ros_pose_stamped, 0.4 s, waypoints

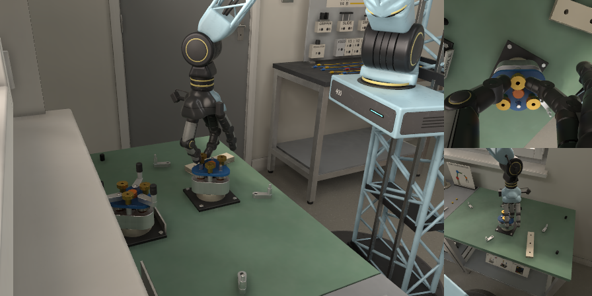R 618 57 127, -1 -1 -100, -78 -63 1, 19, tips 0 -22 176, 30 95 177, 0 20 178, -30 96 176. Base. Camera 792 1020 562, -21 -89 -40, -98 22 2
pose: {position: {x: 0.6181, y: 0.0566, z: 0.1275}, orientation: {x: 0.902, y: -0.431, z: 0.000, w: 0.006}}
gripper: {position: 0.0190}
thumb: {thumb_x: 0.0000, thumb_y: -0.0223, thumb_z: 0.1759}
index: {index_x: 0.0303, index_y: 0.0946, index_z: 0.1767}
middle: {middle_x: 0.0000, middle_y: 0.0199, middle_z: 0.1779}
ring: {ring_x: -0.0303, ring_y: 0.0961, ring_z: 0.1760}
base: {forward: 0.0000, left: 0.0000, turn_left: 0.000}

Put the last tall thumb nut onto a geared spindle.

pose: {position: {x: 0.6170, y: 0.0562, z: 0.1273}, orientation: {x: 0.902, y: -0.431, z: 0.000, w: 0.006}}
gripper: {position: 0.0251}
thumb: {thumb_x: 0.0000, thumb_y: -0.0264, thumb_z: 0.1762}
index: {index_x: 0.0303, index_y: 0.0945, index_z: 0.1767}
middle: {middle_x: 0.0000, middle_y: 0.0236, middle_z: 0.1782}
ring: {ring_x: -0.0303, ring_y: 0.0958, ring_z: 0.1762}
base: {forward: 0.0001, left: 0.0000, turn_left: 0.000}
